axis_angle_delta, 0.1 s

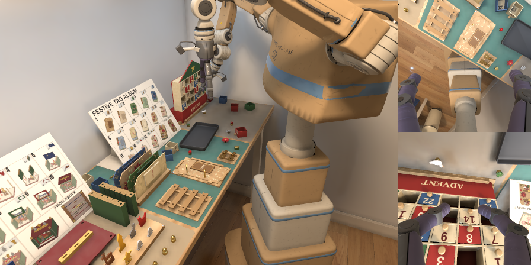R 294 -529 170, 42 -23 -88, 48 88 0, 40, tips 0 -29 146, 0 28 147. L 347 -11 380, 0 0 -100, 0 -100 0, 126, tips 0 75 146, 0 -74 147. Base. Camera 473 807 679, -10 -86 -49, -99 14 -5

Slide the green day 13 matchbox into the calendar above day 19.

right position: -4.6 -0.9 -1.2; rotation: 0.01 0.47 0.88 9.6; gripper: 5.6; thumb: 0.0 -0.7 0.0; index: 0.0 0.9 0.0
left position: 0.0 0.0 0.0; rotation: -0.57 -0.81 0.08 0.1
base: 0.0 0.0 0.0
